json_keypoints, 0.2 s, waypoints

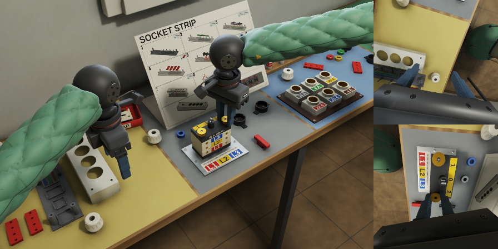R 763 -77 105, 0 0 -100, 93 38 0, 22. L 714 247 156, 0 0 -100, -99 -11 0, 80. Camera 148 323 747, 68 -31 -67, -46 -89 -5
{"right": {"points": [763.1, -77.1, 225.1, 743.5, -84.8, 105.0, 782.5, -68.8, 105.1]}, "left": {"points": [714.6, 247.5, 276.3, 664.9, 241.8, 156.4, 764.0, 252.9, 156.3]}}

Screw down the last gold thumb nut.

{"right": {"points": [763.1, -76.8, 225.7, 736.7, -74.2, 105.7, 789.5, -79.1, 105.7]}, "left": {"points": [714.6, 247.7, 276.4, 665.0, 242.0, 156.5, 764.1, 253.0, 156.4]}}
